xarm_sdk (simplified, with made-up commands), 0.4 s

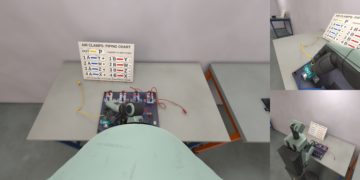R 392 180 83, -25 44 -86, 85 52 2, 2, tips 20 43 149, 23 73 151, 8 54 76, -13 52 68. Base. Head 0 56. Camera 101 0 811, 56 0 -83, 0 -100 0
arm.set_servo_cartesian([391.5, 180.2, 83.4, 178.9, -30.5, 122.0])
arm.set_gripper_position(12)
arm.move_thumb(19.6, 42.7, 148.8)
arm.move_index(23.2, 72.9, 150.8)
arm.move_middle(8.4, 54.0, 76.0)
arm.move_ring(-13.4, 51.6, 67.6)
base.move(0.0, 0.0, 0.0)
head.move(0.1, 56.0)

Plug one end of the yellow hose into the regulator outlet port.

arm.set_servo_cartesian([391.5, 183.2, 83.3, 178.9, -30.5, 122.0])
arm.set_gripper_position(40)
arm.move_thumb(19.5, 40.4, 147.9)
arm.move_index(23.2, 74.9, 150.8)
arm.move_middle(8.4, 54.0, 76.1)
arm.move_ring(-13.4, 51.5, 67.7)
base.move(0.2, 0.0, 0.0)
